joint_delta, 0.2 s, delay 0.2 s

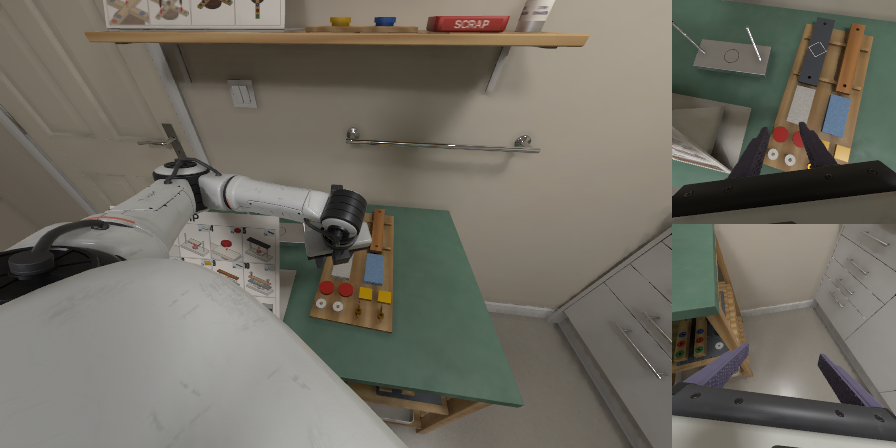R joints -30 18 20 121 -140 53 -21, 395 -357 789, 70 12 -71, 17 -99 0, 128. L joints 63 59 -75 128 -126 104 120, 400 312 915, 22 33 -92, 83 -56 0, 55. Torso joints 400. Base. Head 42 42. Camera 132 56 1376, 55 50 -67, 67 -74 0

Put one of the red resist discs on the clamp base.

L423507496437488429581500 B500500500 E500500
